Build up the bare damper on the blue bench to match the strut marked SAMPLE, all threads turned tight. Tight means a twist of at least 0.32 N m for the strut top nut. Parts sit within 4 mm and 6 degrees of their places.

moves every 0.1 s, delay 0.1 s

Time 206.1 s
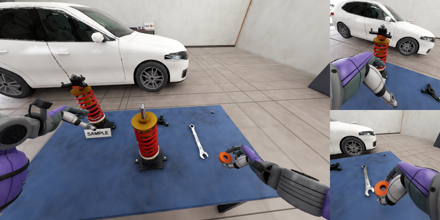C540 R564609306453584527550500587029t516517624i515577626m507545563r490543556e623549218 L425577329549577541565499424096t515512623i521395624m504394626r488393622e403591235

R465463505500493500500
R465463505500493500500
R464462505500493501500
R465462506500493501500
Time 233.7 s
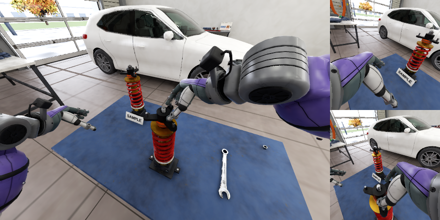C540 R508548313440580499498500600036t515512625i514582625m506544574r490540566e606533265 L425577328549577541565499424096t515512623i521395624m504394626r488393622e403591235

R539490502500502498500t500508500i500491500e522490472
R545503504499503496500t501502500i501498500
R546517506499504495500t501508499i501492499m500500499r500500499
R546525507499504494500t500503500i500496500m500500501r500500501
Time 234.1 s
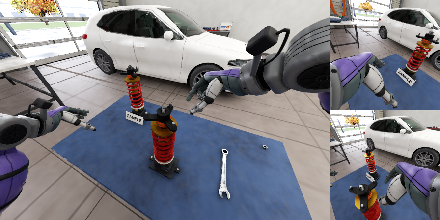C540 R526548314444583501502500600028t515517624i515576625m506544574r490540565e615531252 L425577329549577541565499424096t515512623i521395624m504394626r488393622e403591235

R544529506499504493500t500504500
R545529506499505493500t500501500m500500501r500500501
R545529506500505493500t500509498i501491498m500500498r500501498
R544528506500505493500t500501500i500499500m499500500r500501500
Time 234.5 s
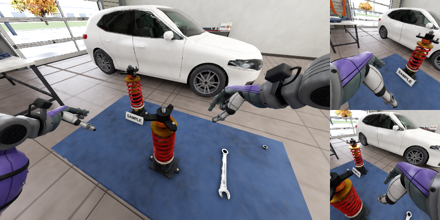C540 R546561317452588503509501600020t515522624i515570625m506544574r490540566e621535240 L425577328549577541565499424096t515512623i521395624m504394626r488393622e403591235

R545529507499506493500t500504499i501495499m500500499r500500499
R544529507499505493500t500497501i500504501m500500501r500500501e506500480
R544529507499505493500
R544528506499505493500i499503501r500500501
